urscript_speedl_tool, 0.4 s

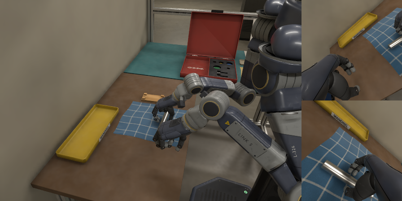R 60 638 760, 0 100 0, -96 0 30, 35, tips 15 22 124, 24 72 125, 6 71 125, -10 40 63, -21 39 56. L 67 537 503, 0 100 0, 96 0 -29, 35, tips 15 -22 124, 24 -72 125, 7 -72 125, -10 -40 66, -21 -39 60. Base. Camera 1508, 0 57 82, 100 0 0

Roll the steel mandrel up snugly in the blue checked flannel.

speedl(in_tool([-0.035, -0.024, -0.085, 0.00, 0.00, 0.00]), a=5) # right
rq_move(161) # right
set_thumb([0.000, 0.000, 0.000]) # right
set_index([0.000, 0.000, 0.000]) # right
set_middle([0.000, 0.000, 0.000]) # right
set_ring([0.000, -0.001, 0.003]) # right
set_little([-0.002, 0.000, 0.006]) # right
speedl(in_tool([0.126, -0.001, 0.063, 0.00, 0.00, 0.00]), a=5) # left
rq_move(163) # left
set_thumb([0.000, 0.000, 0.000]) # left
set_index([0.000, 0.000, 0.000]) # left
set_middle([0.000, 0.000, 0.000]) # left
set_ring([0.000, 0.000, 0.000]) # left
set_little([0.000, 0.000, 0.000]) # left
set_base([0.000, 0.000, 0.000])
